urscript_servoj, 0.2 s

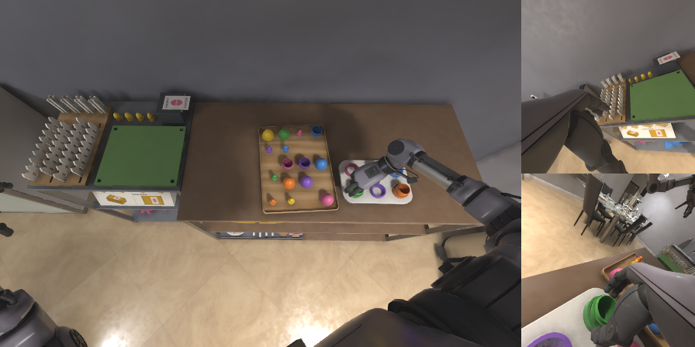R joints -22 59 89 99 -70 -101, 258 -491 43, 0 0 -100, 9 100 0, 59, tips 15 9 124, 24 84 125, 5 84 125, -11 40 64, -27 38 58. L joints 37 28 99 29 -97 4, 594 426 366, 0 0 -100, -100 0 0, 96, tips 15 12 123, 26 -105 124, 5 -106 125, -16 -106 122, -40 -102 103. Torso joints 662. Camera 210 -28 850, 33 -19 -92, -49 -87 0
servoj([-0.3806, 1.0259, 1.5485, 1.7258, -1.2233, -1.7639]) # right
rq_move(97) # right
set_thumb([0.015, 0.009, 0.124]) # right
set_index([0.024, 0.084, 0.125]) # right
set_middle([0.005, 0.084, 0.125]) # right
set_ring([-0.011, 0.040, 0.064]) # right
set_little([-0.027, 0.038, 0.058]) # right
servoj([0.6449, 0.4929, 1.7197, 0.4975, -1.7010, 0.0709]) # left
rq_move(0) # left
set_thumb([0.015, 0.012, 0.123]) # left
set_index([0.026, -0.105, 0.124]) # left
set_middle([0.005, -0.106, 0.125]) # left
set_ring([-0.016, -0.106, 0.122]) # left
set_little([-0.040, -0.102, 0.103]) # left
set_torso([0.662])

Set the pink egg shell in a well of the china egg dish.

servoj([-0.4276, 1.1112, 1.6270, 1.7926, -1.1713, -1.7143]) # right
set_ring([-0.011, 0.040, 0.066]) # right
set_little([-0.027, 0.037, 0.059]) # right
servoj([0.6460, 0.4932, 1.7183, 0.4974, -1.7007, 0.0700]) # left
